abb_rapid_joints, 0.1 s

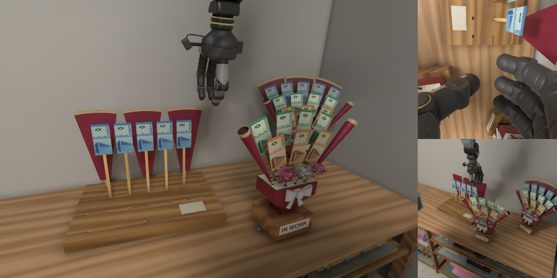R joints 13 44 5 103 -9 21 11, 769 -111 392, 20 -3 -98, 96 -22 20, 18, tips 0 -22 176, 30 20 178, 0 19 178, -30 20 178. Torso joints 823. Base. Camera 188 232 490, 82 -47 -33, -49 -87 3
MoveAbsJ [12.9,44.4,5.2,103.3,-8.8,21.2,11.3], vmax, fine, tool0;
g_MoveTo 17.6;
Set_thumb [0.0,-21.5,176.1];
Set_index [30.3,19.5,177.9];
Set_middle [0.0,19.4,177.9];
Set_ring [-30.3,19.7,178.0];
Set_torso [822.6];
Set_base [0.0,0.0,0.0];

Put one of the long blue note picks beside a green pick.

MoveAbsJ [9.7,49.9,4.7,94.8,-8.4,26.5,12.6], vmax, fine, tool0;
g_MoveTo 17.9;
Set_thumb [0.0,-21.4,176.2];
Set_index [30.3,20.0,178.6];
Set_middle [0.0,18.7,177.9];
Set_ring [-30.3,19.3,178.1];
